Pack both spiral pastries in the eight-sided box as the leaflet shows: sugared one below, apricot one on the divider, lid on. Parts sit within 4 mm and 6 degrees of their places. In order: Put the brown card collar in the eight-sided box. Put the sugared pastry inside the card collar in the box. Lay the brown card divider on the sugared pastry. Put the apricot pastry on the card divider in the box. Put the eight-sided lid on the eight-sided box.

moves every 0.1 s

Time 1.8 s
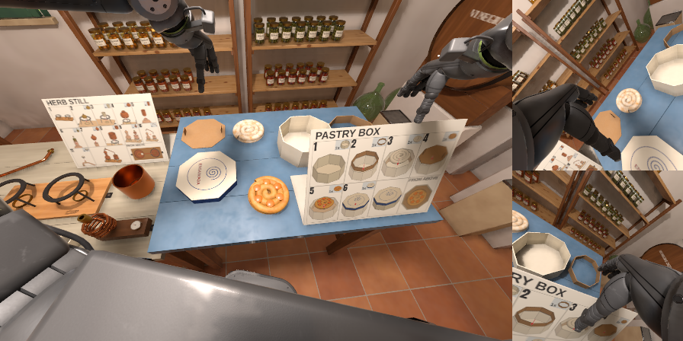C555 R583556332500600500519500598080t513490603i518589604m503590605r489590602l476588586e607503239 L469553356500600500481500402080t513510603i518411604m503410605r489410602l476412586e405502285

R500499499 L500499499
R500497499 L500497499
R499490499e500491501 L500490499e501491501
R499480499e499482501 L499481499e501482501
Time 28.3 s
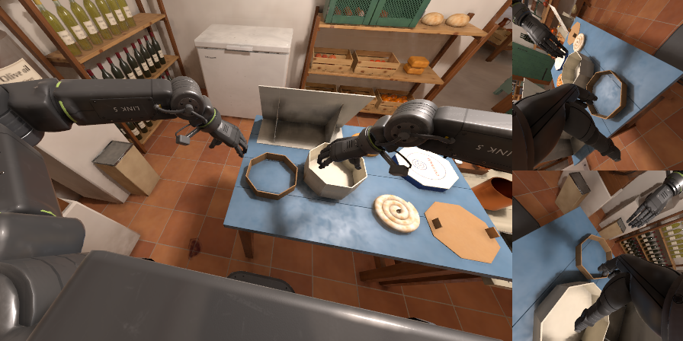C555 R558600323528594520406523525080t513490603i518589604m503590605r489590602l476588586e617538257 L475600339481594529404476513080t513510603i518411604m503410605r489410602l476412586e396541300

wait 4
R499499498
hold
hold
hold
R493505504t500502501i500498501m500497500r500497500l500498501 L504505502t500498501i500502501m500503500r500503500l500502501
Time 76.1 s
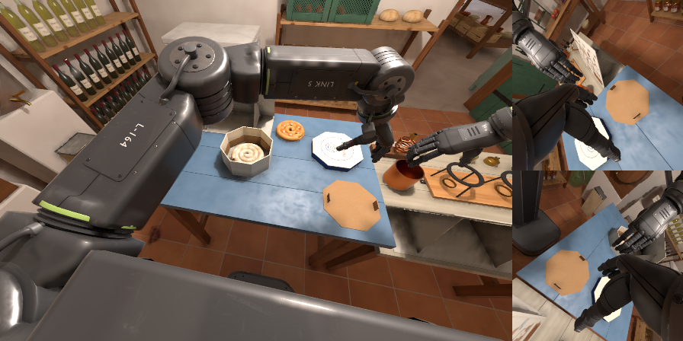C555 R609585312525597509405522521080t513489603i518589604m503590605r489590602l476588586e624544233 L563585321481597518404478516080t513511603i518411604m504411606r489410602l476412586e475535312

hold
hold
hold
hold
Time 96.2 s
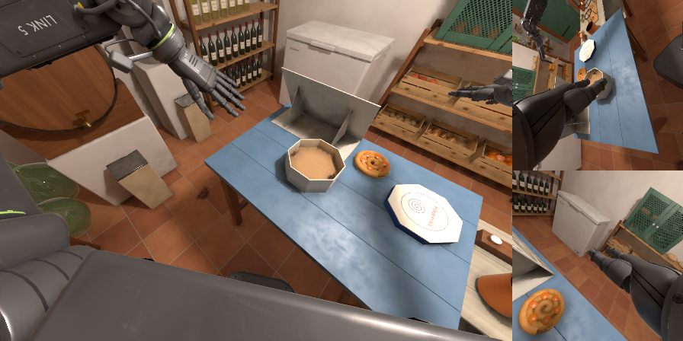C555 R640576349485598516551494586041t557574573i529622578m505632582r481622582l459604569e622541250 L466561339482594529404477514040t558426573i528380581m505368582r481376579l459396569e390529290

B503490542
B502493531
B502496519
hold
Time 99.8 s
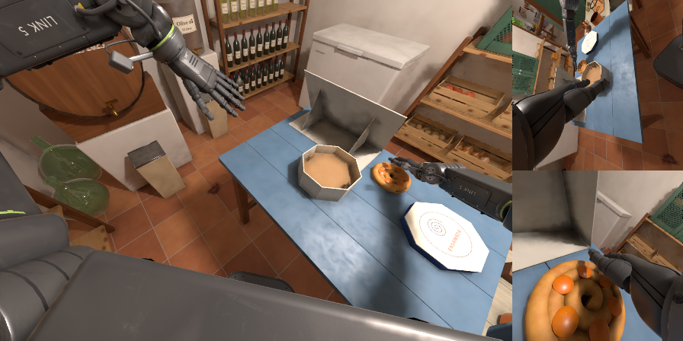C555 R641647348486598516551493586023t557573572i527605594m505613600r483606595l463590582e616568259 L466561339482594529404477514040t558426573i528380581m505368582r481376579l459396569e391529293

R494511494
R491504491499500501500
R489499488498500502500
R487497487498500502500
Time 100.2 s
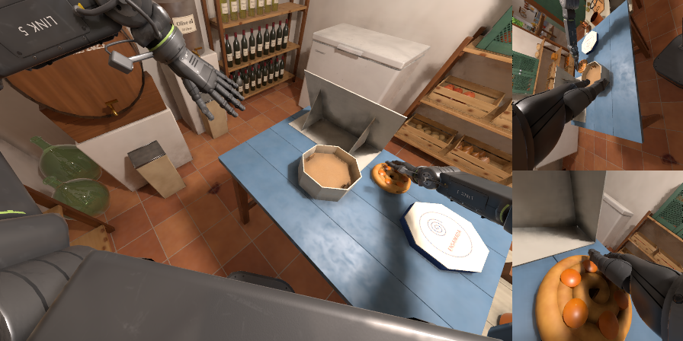C555 R638649345485598514551495586023t557573572i527606594m505613600r483606595l463590582e616568258 L466561339482594529404477514040t558426573i528380581m505368582r481376579l459396569e391529293

R485496484497500503500e507486491
R482494482495500505500
R479493479493500507500
R477492477492500508500
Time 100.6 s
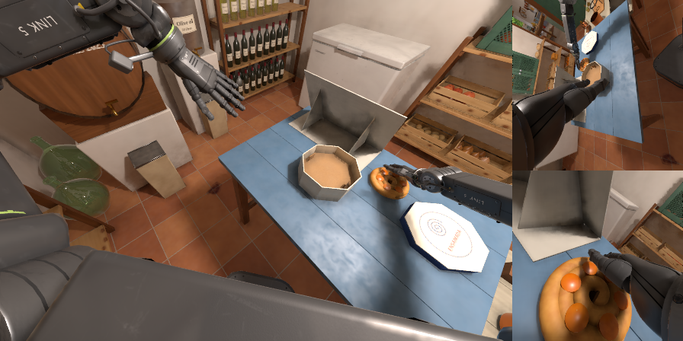C555 R632648339479597509551503586023t557573572i527606594m505613600r483607595l463590582e619563254 L466561339482594529404477514040t558426573i528380581m505368582r481376579l459396569e391529293

R476492476492500509500
R475492476492500509500
R475493475493499508500
R474494475494499506500
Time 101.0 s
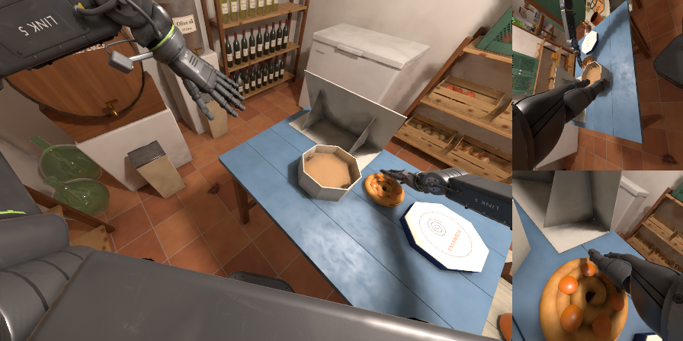C555 R624645331470595500550515585023t557573572i527605594m505613600r483607595l463590582e622560248 L466561339482594529404477514040t558426573i528379581m505368582r481376579l459396569e391529293

R474496473495499504500
R473497473497500503500r500499500
R473497473498500502500
R473498473498500502500
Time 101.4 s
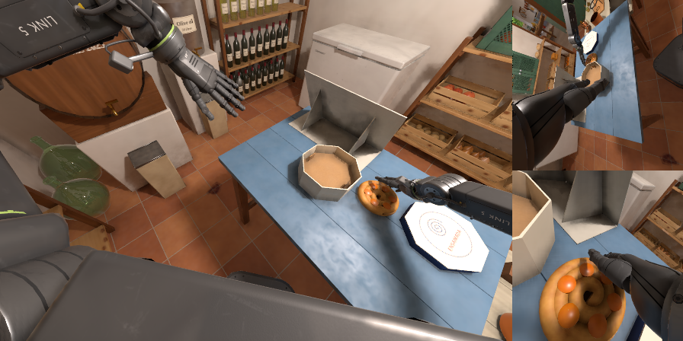C555 R614644322467594497549520585023t557573572i527605594m505613600r483606595l463590582e624558241 L466561339482594529404477514040t558426573i528380581m505368582r481376579l459396569e391529293

R473498473
R473498473498500502500
R473498473
R472498473498500502500
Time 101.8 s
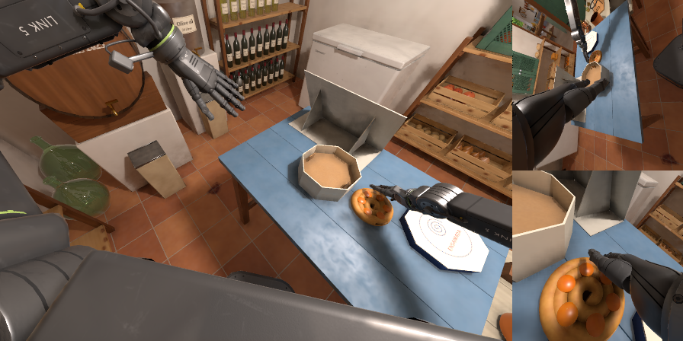C555 R606644314466594495549522584023t557573572i527605594m505613600r483606595l463590582e625558234 L466561339482594529404477514040t558426573i528380581m505368582r481376579l459396569e392529293

R473498473
R473499473498499502500
R473499473
R474499473498500502500
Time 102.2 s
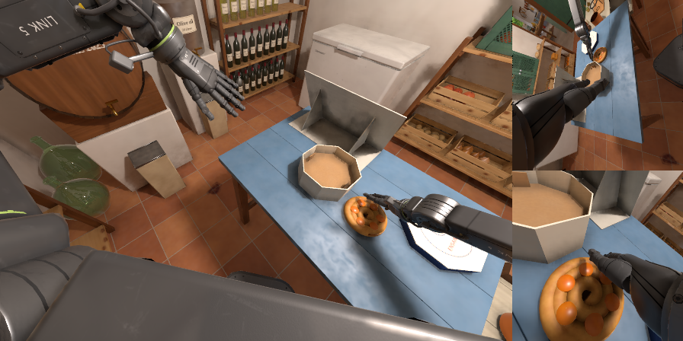C555 R596644304464593494548524584023t557573572i527605594m505613600r483606595l463590582e626558228 L466561339482594529404477514040t558426573i528380581m505368582r481376579l459396569e392529293

R476498476499500502500
R481498481499500502500
R491495491
R500492500
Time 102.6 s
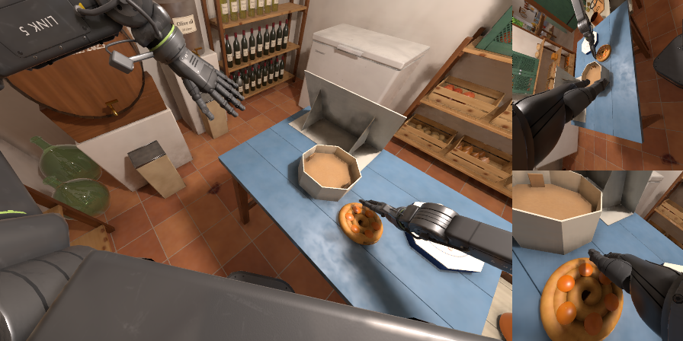C555 R591643299463593493548526584023t557573572i527605594m505613600r483606595l463590582e626558224 L466561339482594529404477514040t558426573i528380581m505368582r481376579l459396569e392529293

R503483503
R503473503
R501463501
R500459499
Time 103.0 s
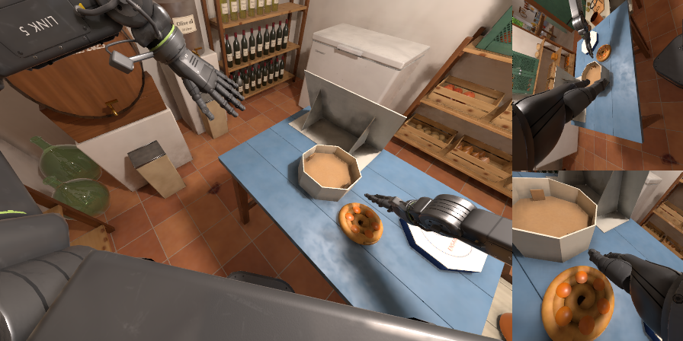C555 R592633300463593493548526584023t557573572i527605594m505613600r483606595l463590582e626556221 L466561339482594529404477514040t558426573i528379581m505368582r481376579l459396569e392529293

R499460498
R499466499
R499478500
hold
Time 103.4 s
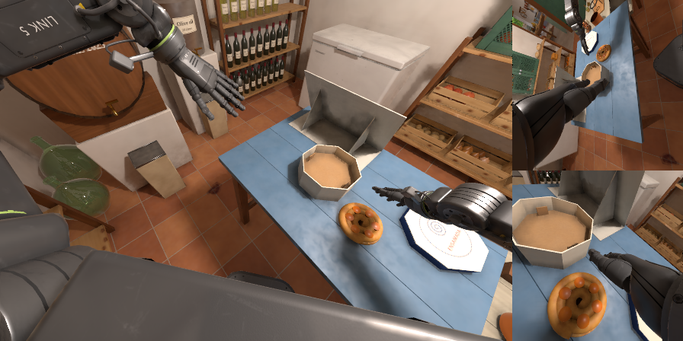C555 R592623300463593493548526584023t557573572i527605594m505613600r483606595l463590582e626555216 L466561339482594529404477514040t558426573i528380581m505368582r481376579l459396569e392529293

hold
hold
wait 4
R500500500
hold
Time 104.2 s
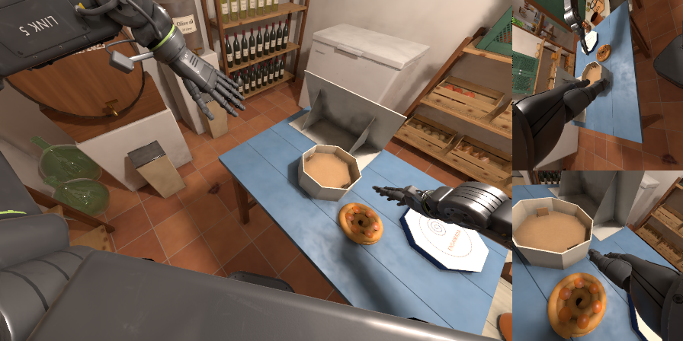C555 R592623300463592492548526584023t557573572i527605594m505613600r483606595l463590582e626554216 L466561339482594529404477514040t558426573i528379581m505368582r481376579l459396569e392529293

hold
R500499499
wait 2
R494496504499501501500 L507506498505509504500i500502502m500505506r501504505l501503504
R488493511498502503500 L515513497510519508500i499506507m500510511r501509510l502507508
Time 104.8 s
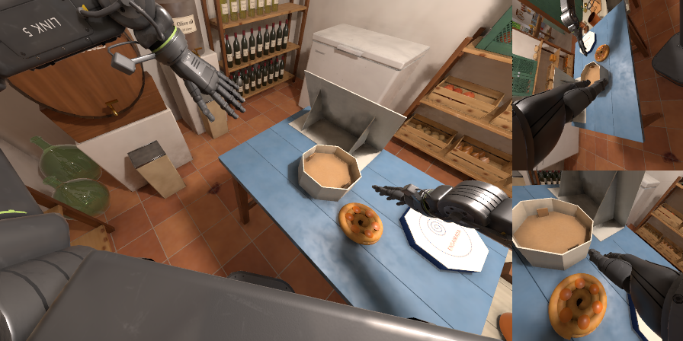C555 R591622301462592492548527583023t557573572i527605594m505613600r483606595l463590582e626554217 L468562339482593533405475519037t558426573i528382584m505371586r481378582l459398571e392529294

R481488520496503505500 L527522496517532513500i499506506m500509510r501509509l502507508
R475485526495504507500 L536527495522542517500i499506505m500511509r501510509l502507506
R471482530494505509500 L543531494524550521500i499508505m500511508r501506505l502508506
R469481531494506509500e496489546 L547532492523554523500i500503502m500504503r501505504l501503502e543492529
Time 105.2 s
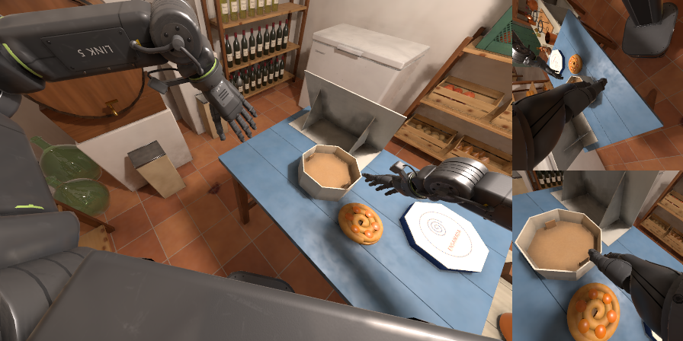C555 R582617310453588489550537579023t557573572i527605594m505613600r483606595l463590582e626554228 L480571339488577563432447551025t558426572i527391592m505385598r482389592l462408581e400528300

R468480532494506509500 L550532490522556525500m500501501r500500499e550488528
R468479532494506508500 L552531489520557525500i500503502m500503502r500502501l500502502e558481524
R468479532494506508500 L553530487517557526500t498499500i499506504m500507504r500505503l501504503e564483522
R468478532494506509500 L555530485515557527500t496497499i499508505m500508505r501509506l501505504e569485519
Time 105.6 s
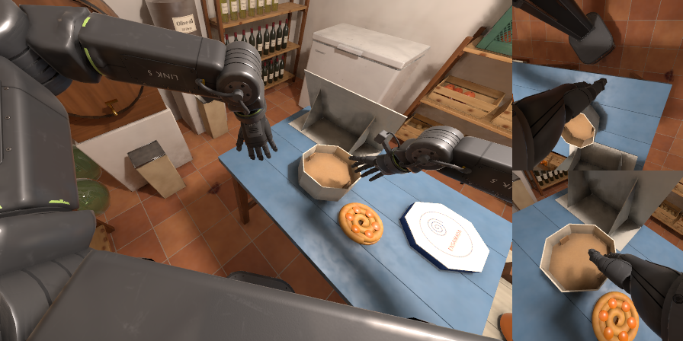C555 R572610320445582486551546573023t557573572i527605594m505613600r483606595l463590582e623549244 L497580336512561578486423563022t557426572i526394594m505388600r483392594l462410582e419522309

R468479532493506509500 L555530482512557528500t501500500i500501501m500499500r500502502l500501500e575486514
R469479532494505508500 L555530481510556528500i500498499e576491509
R470480530494505507500 L552529480507553528500e573499505
R472481527494505507500 L548528480505549526500t500501500e567507502
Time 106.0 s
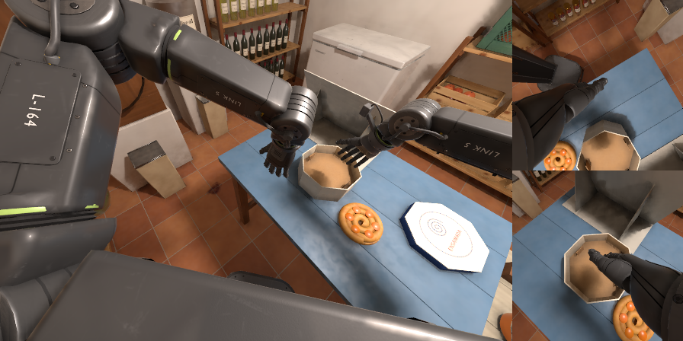C555 R560602332435574483550558564023t557573572i527605594m505613600r483606595l463590582e617547258 L520592329544562564556425535022t558426573i526395595m505387600r483394596l462411582e445518313

R477484522495504506500 L539523482503540522500
R483487516497503504500 L529517486502530516500
R489492509498502502500 L516509491501518509500
hold
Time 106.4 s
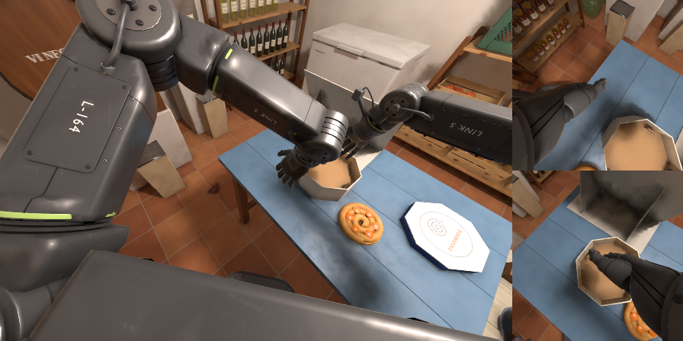C555 R555598338431570482549564559023t557573572i527605594m505613600r483606595l463590582e613545266 L530598325551570550577437511023t557426572i526395594m505387600r483394596l462411582e461521312

hold
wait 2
L499500499
hold
B500501498
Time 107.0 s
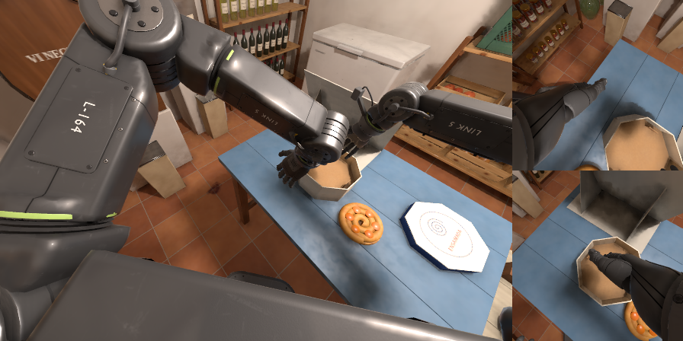C555 R555598338431570482549564559023t557573572i527605594m505613600r483606595l463590582e613545266 L530598324552570549577437510023t558426572i526395594m505387600r483394596l462411582e461521312

B502503489
B503506476
B505510464
B506513453
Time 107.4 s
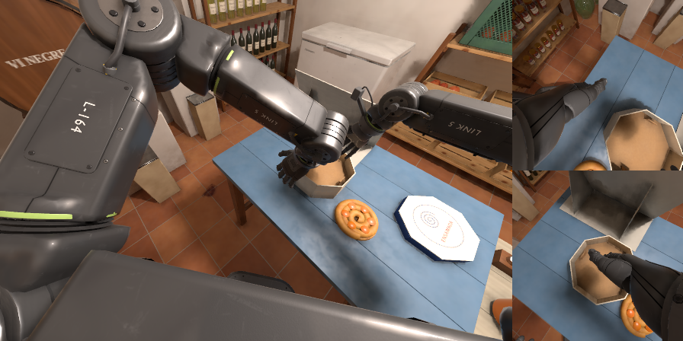C555 R555598338431570482549564559023t557573572i527605594m505613600r483606595l463590582e612545267 L530598324552570549577437510023t558426572i526395594m505387600r483394596l462411582e461521312

B508516443
B509518435
B510519429
B510519426
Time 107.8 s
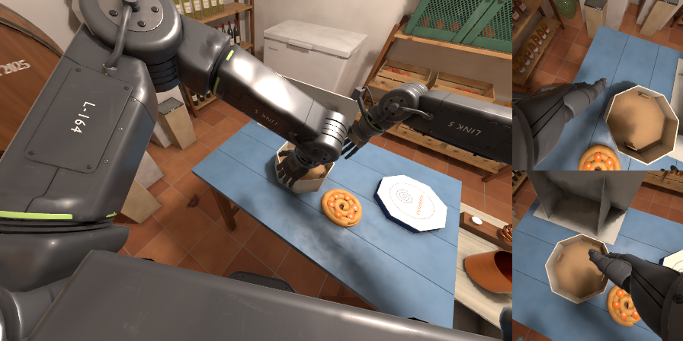C555 R555598338431570482549564559023t557573572i527605594m505613600r483606595l463590582e613545266 L530598324552570549577437510023t558426572i526395594m505387600r483394596l462411582e462521312

B510520425
B510520426
B510519428
B510518433
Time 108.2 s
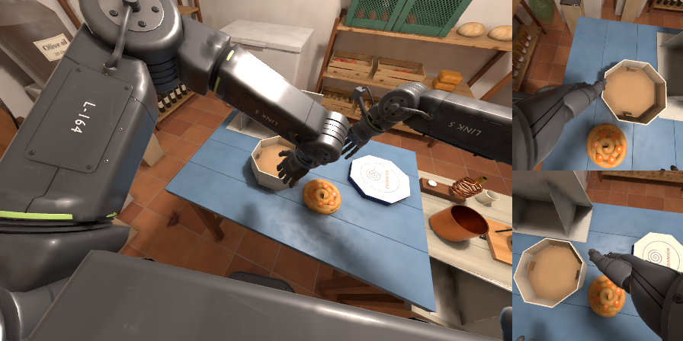C555 R555598338431570482549564559023t557573572i527605594m505613600r483606595l463590582e613545266 L530598324552570549577437510023t558426572i526395594m505387600r483394596l462411582e462521312

B508516441
B507514450
B505511460
B503508472
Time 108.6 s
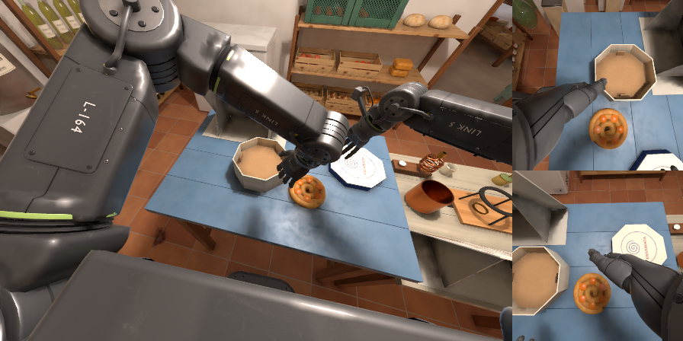C555 R555598338431570482549564559023t557573572i527605594m505613600r483606595l463590582e613545266 L530598324552570549577437510023t558426572i526395594m505387600r483394596l462411582e462521312

B502504485
hold
hold
hold
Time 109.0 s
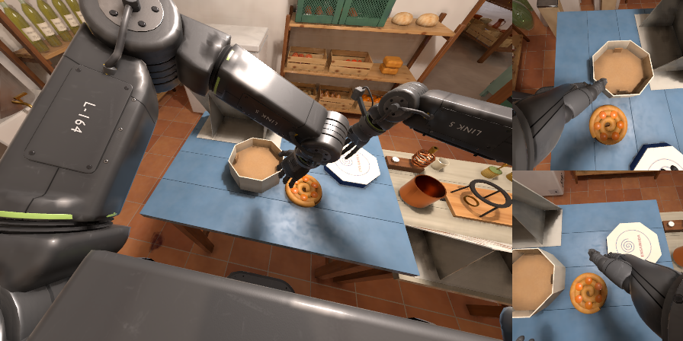C555 R555598338431570482549564559023t557573572i527605594m505613600r483606595l463590582e613545266 L530598324552570549577437510023t558426572i526395594m505387600r483394596l462411582e461521312

hold
R496505495 L505506501
R493513492501501500500 L513514503500501500500
R492524489 L518524505
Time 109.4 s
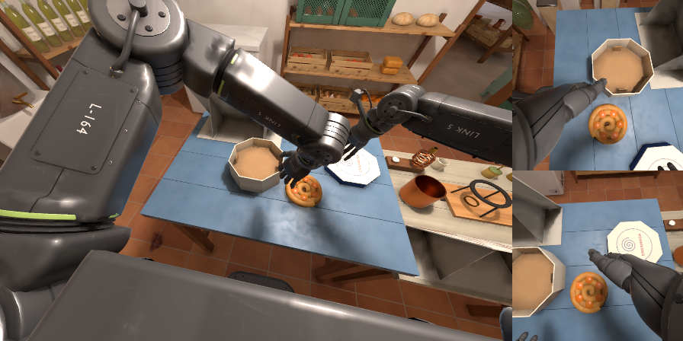C555 R554600337431570482549564559023t557573572i527605594m505613600r483606595l463590582e613546266 L532600325552570549577437510023t558426572i526395594m505387600r483394596l462411582e464523313

R492533489 L518532504e520530505
R494537491500501500500 L513537503e513541509
R496538495 L506538501e505547511
R497538498 L501538500e502544509
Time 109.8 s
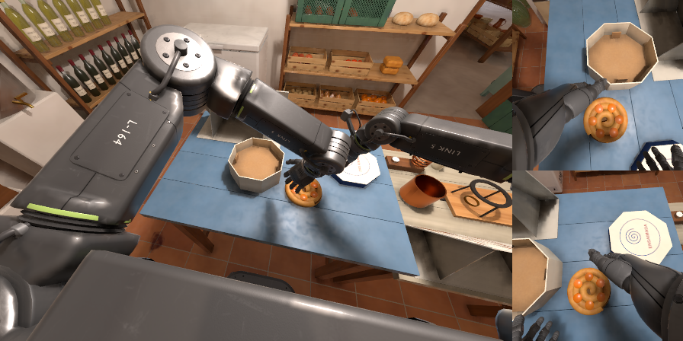C555 R552612334431570483550563559023t557573572i527605594m505613600r483606595l463590582e613550266 L537612326552571548577437510023t558426572i526395594m505387600r483394596l462411582e469535315

R498537498 L499537499e502539506
R499533498 L499533499e501536504
R500527498 L499527498e501528502
R499517499 L498517499e501518501
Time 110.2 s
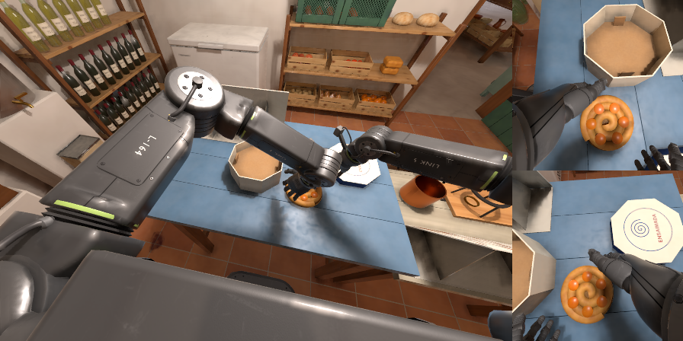C555 R552623334431570483550564559023t557573572i526605594m505613600r483606595l463590582e612556267 L538623326552570549577437509023t558426572i526395594m505387600r483394596l462411582e469547316

L498508499
hold
hold
hold
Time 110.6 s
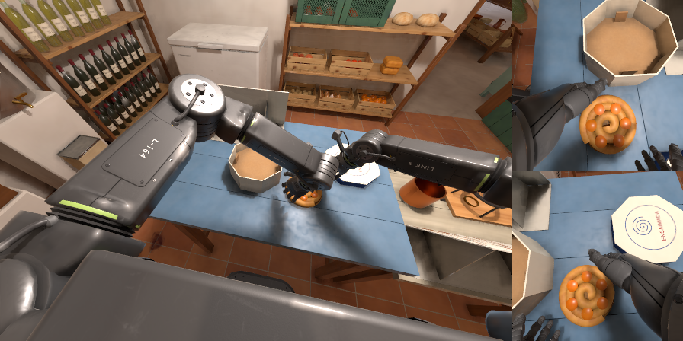C555 R552627334431570484550563559023t557573572i527605594m505613600r483606595l463590582e612557268 L537627326552570549577437509023t558426572i526395594m505387600r483394596l462411582e469549317

hold
R500506499 L500507499500501500500e499511501
R500514499501501499500e499505501 L500514499500502500500e499518500
R500519499 L499520499e499524500
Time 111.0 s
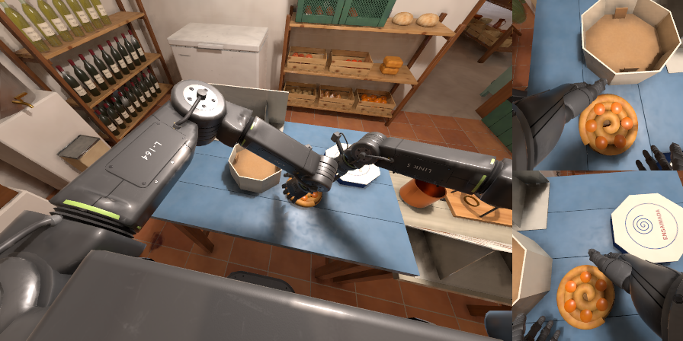C555 R552629334431570484551563559023t557573572i527605594m505613600r483606595l463590582e611557268 L538629326552570548577437508023t558426572i526395594m505387600r483394596l462411582e469552317

R499521499 L499520500e501522499
R498520499500500500500 L499520500e500518499
R497518498 L501518500e501520498
R495512497 L504512501e500518498
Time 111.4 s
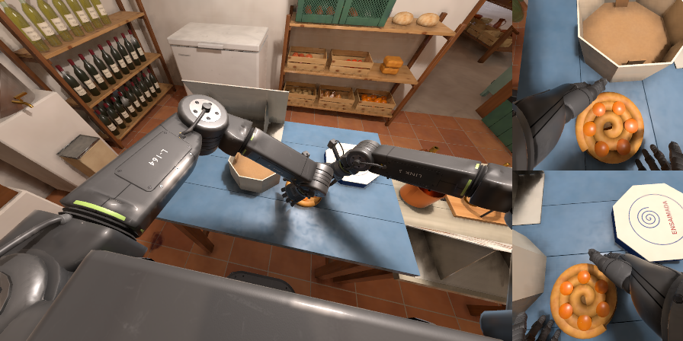C555 R552635334431570484551563559023t557573572i527605594m505613600r483606595l463590582e610560269 L538636327553570548577437508023t558426572i526395594m505387600r483394596l462411582e469559316

R491505495 L507505503e502516497
R489501494 L508501504e503513497
R489500494 L508500504e503511497
R493499496499500502500 L505499503501500498500m499501500e499507499
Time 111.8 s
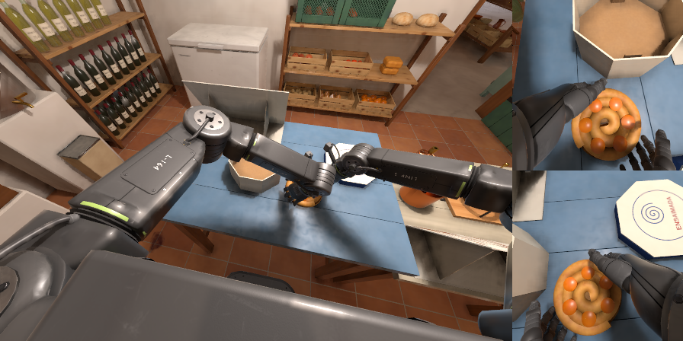C555 R549637333431571485551562559024t557573572i527605594m505616598r483608594l463590582e610561270 L541637328552571547578437508024t558426572i526395594m505384598r482392594l462411582e470564316

R496498498498500504500 L502498501502500495500m499503501r501502501e496503501
R498493499496500507500m499496502r500497502 L499493500504500492500e491492504
R500487500494500510500m499495503r501496503 L497487499506500489500m499505503r501504503e488482506
R502478501493500511500m500494504r501495504 L496478498506500488500m499506504r501505503e484478507
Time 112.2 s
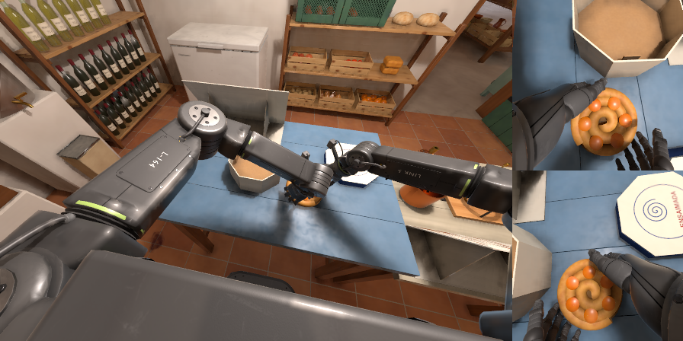C555 R549634333426565482546569556025t557573572i527606594m504616597r482610593l463590582e610561269 L540634328558564550572431505025t558426572i526394594m505384597r482390593l462411582e468562316

R502470501493500512500m500493504 L495469497506500487500m500507505r502506504
R502460501494500512500m500492505r501494505 L495460497506500488500r502507504
R500452501494500511500r501493505 L494453498506501488500m500508505r502507505
R497448501495503510500m500492505r501493505 L492449502505504490500r502508505
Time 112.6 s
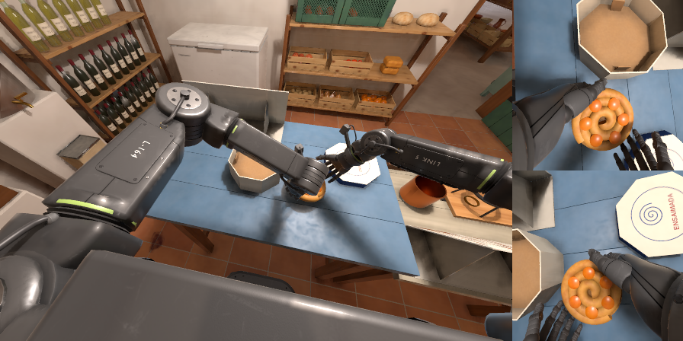C555 R551620334419554478538578551024t557573572i527605594m504615598r482609594l463590582e612559267 L538621327566553554563422501024t558426572i526394594m505385598r483391594l462411582e461554319

R492449501496507508500r502492504 L488449506504508491500m499508505
R485460502497513506500m500492505r502492504 L483459512502514494500r501508505
R479472502498518504500m500492505r501492504 L479471516501518496500m499508505r501508505
R476483503499521503500m500492505e499488504 L477483519501521497500r501508505e454484498
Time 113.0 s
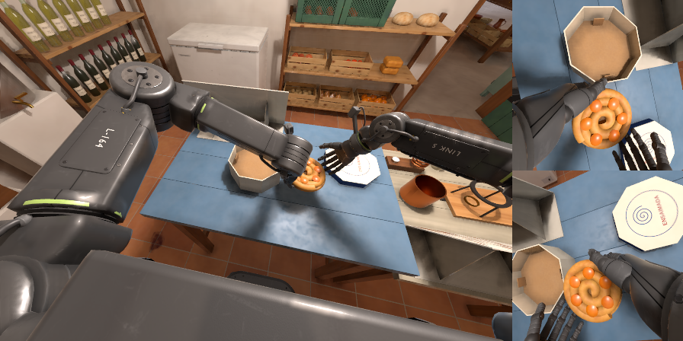C555 R547608336414550491542580542024t557573572i526605594m505614599r483607594l463590582e614554265 L533608331576549543558419490024t558426572i526394594m504386599r483392594l462411582e448545320

R475490503500521502500m500492505r501492505 L477490520501522498500m500508505r501508505e455488496
R474495503500522502500 L477494519501523498500m500508505r501509505
R473497502500522502500m500492505 L477495519501523498500m500508505
R472497503500522503500 L478496519500523498500m500508505
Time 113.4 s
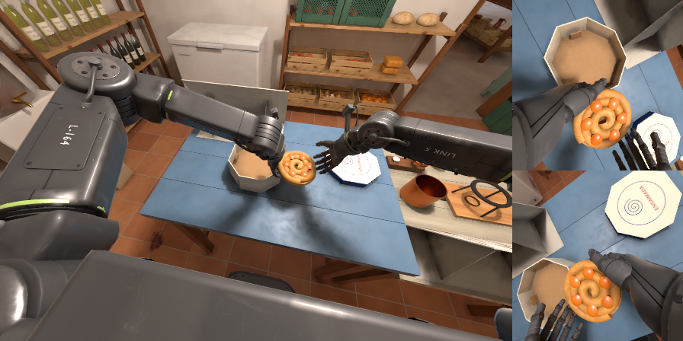C555 R540606338414550514551580530023t557573572i526605594m505613600r483606595l463590582e613549267 L525606337584549521553419475023t558426572i526394594m504387600r483394595l462411582e433541318

R472497503500522503500 L478497519500523498500
R472498503500522502500m500492504 L479497519500523498500
R471498503500522502500r500492504 L480497519500523497500m500508504
R471498504501522502500 L480497519500522497500e480504494
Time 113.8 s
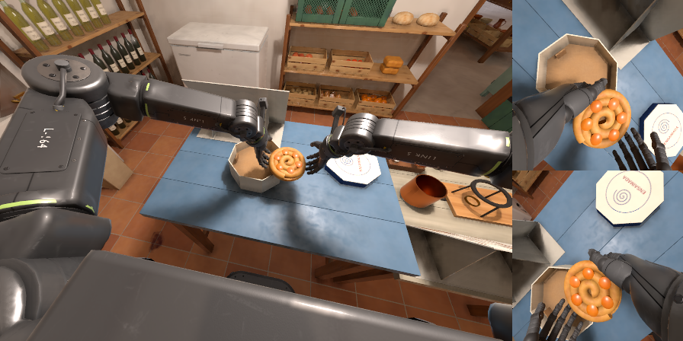C555 R532605340421549536557581515023t557573572i526605594m504612600r483605596l463590582e609548272 L517605343587549497545419462023t558426572i526394594m504388600r483395596l462411582e422541316

R470497505501523502500 L481497519500522497500
R470497505501523502500r500494503 L482497518500523498500
R470497505501523502500 L482498517500523498500m500506503r501506503
R470497505501522502500m501494503r500495503 L483497517500523498500
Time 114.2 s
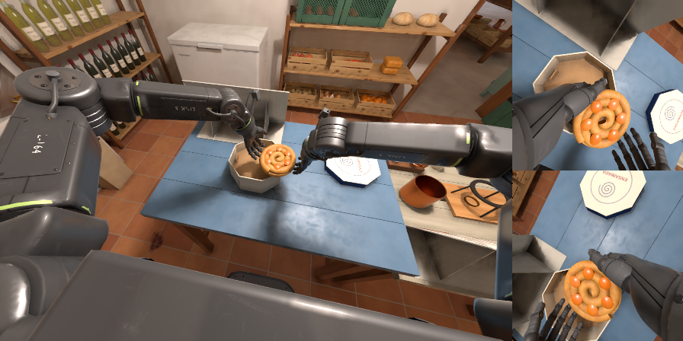C555 R523606342433549556559581500022t557573572i526605594m504611600r483605596l463590582e601548280 L510606350583549474533419452022t558426572i526394594m504389601r484395596l462411582e417545314

R470497506502522502500m501495503e466500526 L483498516500523498500m500505503r500505503
R469497507502522502500e463501526 L483497516500523498500
R469497507502523502500r500496503e460500525 L484497516500522498500m501504502r500504503
R469497507501523502500m501496503e456498524 L484497515499522498500
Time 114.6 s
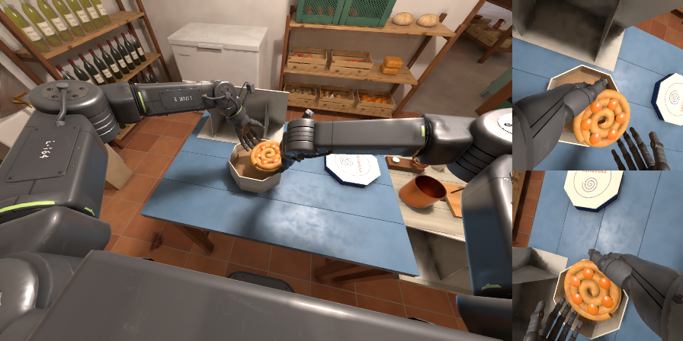C555 R514605345450548572557581485023t557573572i526605594m505612600r483605596l463590582e589548289 L503605356574549453519419444022t558426572i526394594m505389600r483394596l462411582e417550314

R470498507501523501500e452492522 L485498514499522498500m501504502
R472497508501521501500r500495502e450486519 L486497513499522498500r500505502
R474497507501519501500e452485515 L488498511499520499500m500503502
R479497506501516501500m501496502r500496502e462488510 L491498508499516499500r500504502
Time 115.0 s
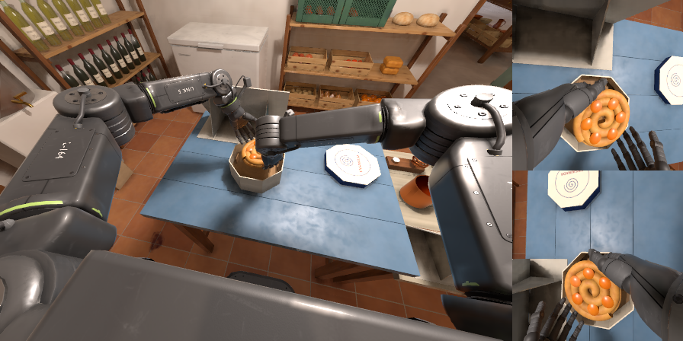C555 R505605348469548582551581471023t557573572i526605594m505612601r483605596l463590582e573544296 L497605361560548436504418442022t558426572i526394594m505388600r483395596l462411582e422553316

R484498504502512501500e469492507 L494498505500512499500m500503502
R491498503502508501500
Lm501503502
L501499497499502500500
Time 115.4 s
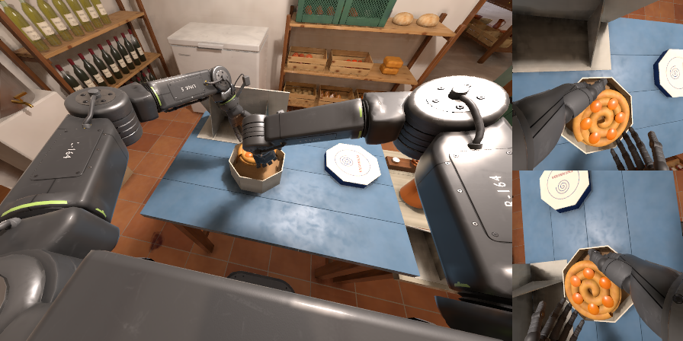C555 R502605349476548585548581468023t557573572i526605594m505612600r483605596l463590582e565542298 L496605362555548432499419442023t558426572i526394594m505388600r483394595l462411582e426554317

R500498500m500497502r500497502 L502499497499501500500
Lr500504502
Lm500503502
Rm501497502
